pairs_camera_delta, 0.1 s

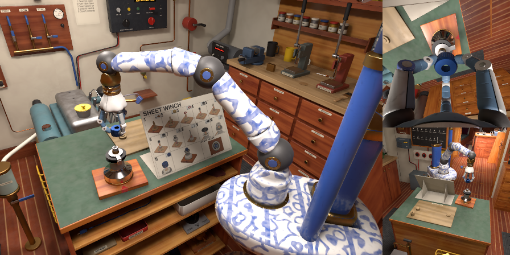R -277 6 978, -4 85 53, -32 49 -81, 39, tips 0 -28 146, 24 13 146, -23 13 146. Base. Camera 793, 3 -85 -53

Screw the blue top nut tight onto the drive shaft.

position x=-15 y=+25 z=+22 rotation rx=+0.3 ry=-2.3 rz=-1.3 grip=-15 thumb thumb_x=+0 thumb_y=+25 thumb_z=-11 index index_x=-32 index_y=-19 index_z=-21 middle middle_x=+32 middle_y=-17 middle_z=-21 | base forward=+0 left=+0 turn_left=+0.0
